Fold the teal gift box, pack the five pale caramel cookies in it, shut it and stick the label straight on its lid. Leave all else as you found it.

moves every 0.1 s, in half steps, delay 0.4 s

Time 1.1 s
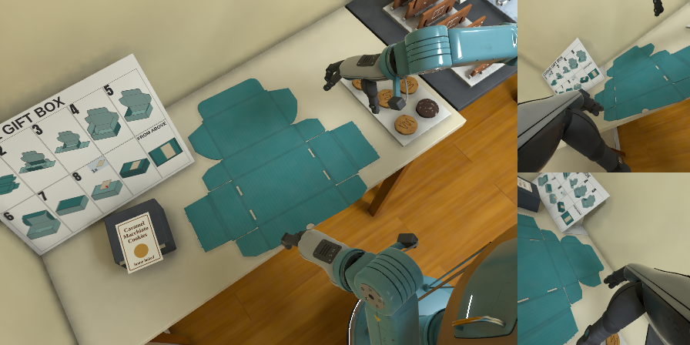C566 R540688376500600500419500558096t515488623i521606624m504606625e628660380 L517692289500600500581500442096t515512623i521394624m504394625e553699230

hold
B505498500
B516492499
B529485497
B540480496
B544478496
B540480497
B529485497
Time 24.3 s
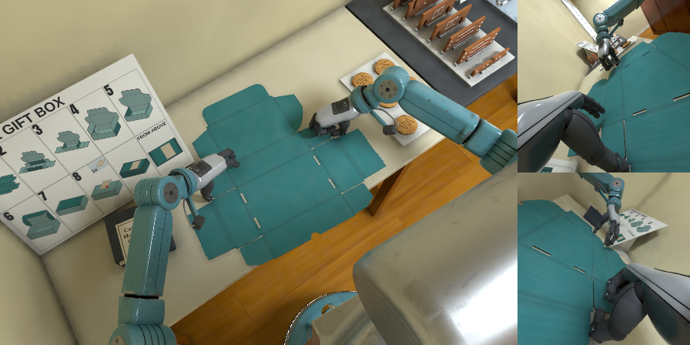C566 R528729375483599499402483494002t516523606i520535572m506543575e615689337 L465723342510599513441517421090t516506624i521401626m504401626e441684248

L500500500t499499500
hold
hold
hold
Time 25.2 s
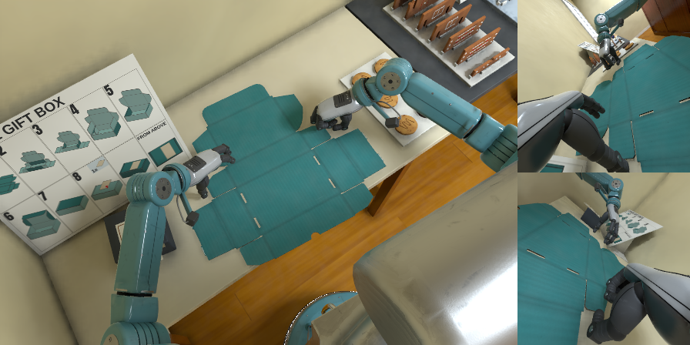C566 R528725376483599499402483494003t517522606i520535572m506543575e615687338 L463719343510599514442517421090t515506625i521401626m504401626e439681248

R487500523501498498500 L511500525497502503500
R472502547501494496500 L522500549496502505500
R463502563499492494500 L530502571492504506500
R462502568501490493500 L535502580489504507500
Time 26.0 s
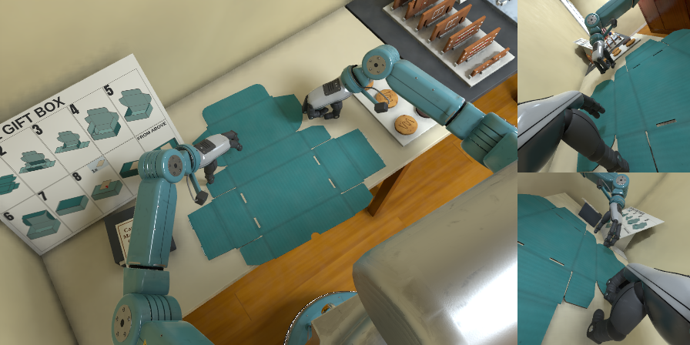C566 R522725387486599498402486489003t517521606i520535572m506543575e606684343 L467719354507599509439511421090t515506625i521401626m504401626e443680259

R478506511 L523520550495502506500
R492504504 L510532519
R499502502 L500538503
L499536502
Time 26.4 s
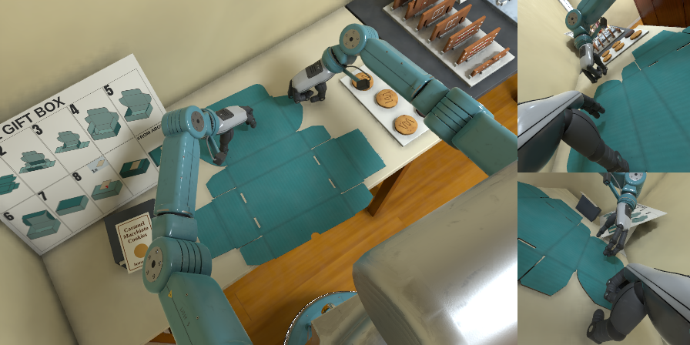C566 R515725397490599498402490483003t517521606i520535572m506543575e585671349 L474720369503600502437503423090t515506625i521401626m504401626e456672281

L498534499
Lt500499500m499497501
L495532493m499495501
Lt500496501m499493502
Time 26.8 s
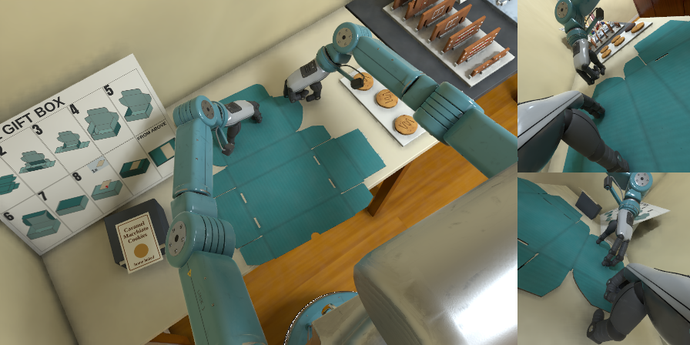C566 R513726399491600498402491482003t517521606i520535572m506543575e578667349 L477725376501600500436501423089t515506625i521401626m504402625e467666290

hold
Lt500495501m499492502
R498502506 Lm498491502
R496504507 Lt499494501
Lm498490502
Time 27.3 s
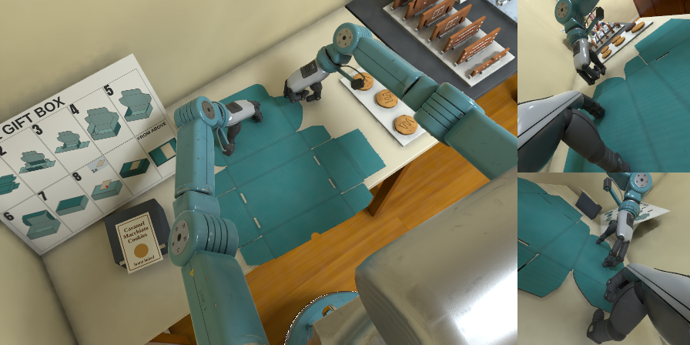C566 R513726398491600499402491482003t517521606i520535572m506543575e578667349 L478725377501600502436502424091t515509624i521401626m505405624e468666291

Lm497490501
Lt499494501m497489501
hold
R499506504 Lt499494501m497488501
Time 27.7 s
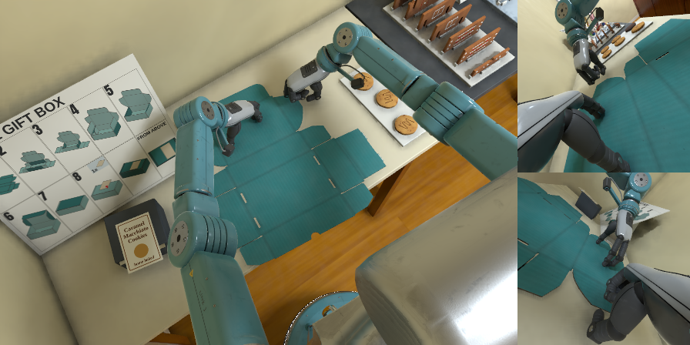C566 R513726399491600499402491483003t517521606i520535572m506543575e577666350 L477725377501600502436502424090t516508624i521401626m505404625e467666290

R495514503
R492524501 Lt499494501m496487500
R492522501 Lt498494501
R493518502 Lt498493501m496487500
R492510501e486492499
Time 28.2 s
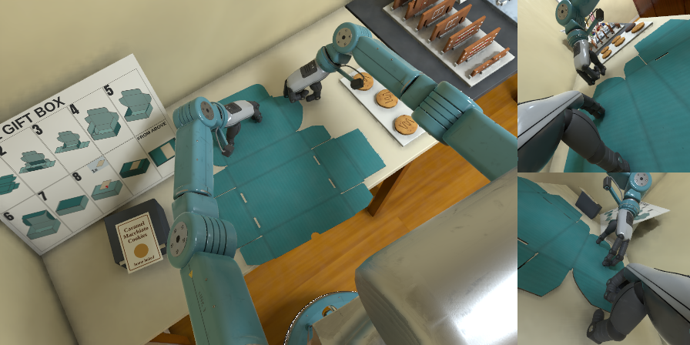C566 R513727399491600499402491483003t517521606i520535572m506543575e577666349 L477725376501600502435502424090t516507624i521401626m505403625e467666290

R487510497e494504498
R484510494e495508496
R482508493499500502500e501510496 Lm498492500
R487496494497500510500e524528499
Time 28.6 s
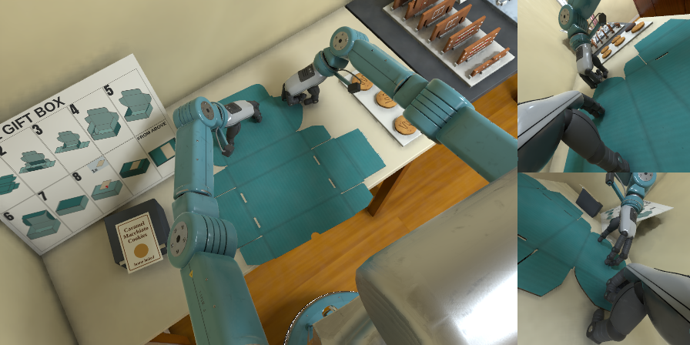C566 R511729398491600499402491483003t517521606i520535572m506543575e572663349 L477725376501600502436502424092t515506624i521401626m503399625e467666290

R488484495494500516500e538536501
R487474497495500519500 Lt498492502m499493501
R482470493496500520500
R476470491496500520500 Lt498491502m499493501
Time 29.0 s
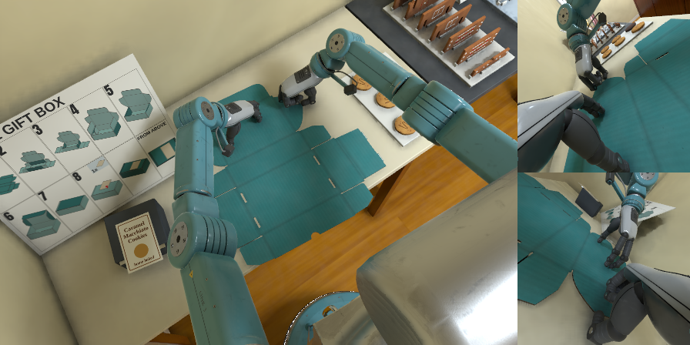C566 R509729397491600499402491483005t516519607i520535572m506543575e571664348 L477725376501600502436502423092t515507624i521401626m503398625e467666290

R476474491494500516500 Lm499494500
R487480497497500503500
R502496504500498490500 Lt498491501
R520520514501500483500 Lt498491501
